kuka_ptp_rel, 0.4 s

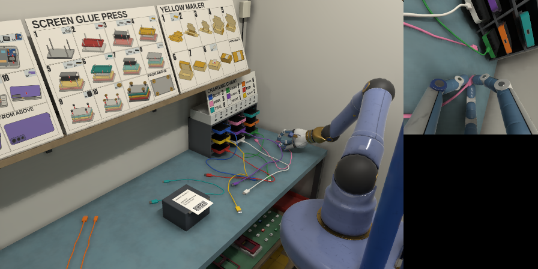R joints 82 58 27 98 87 35 -91, 507 -422 21, 88 0 -47, 24 -86 45, 10, tips 0 -13 147, 10 6 145, -12 8 146. Torso joints 460. Base. Camera -132 875 759, 59 -67 -45, -75 -66 0

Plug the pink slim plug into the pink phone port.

PTP_REL {A1 0.08, A2 -2.71, A3 0.06, A4 1.02, A5 -0.85, A6 0.25, A7 2.47}
GRIP(0.0)
SET_thumb({thumb_x 0.0, thumb_y 1.1, thumb_z -0.1})
SET_index({index_x -1.0, index_y 0.4, index_z -0.2})
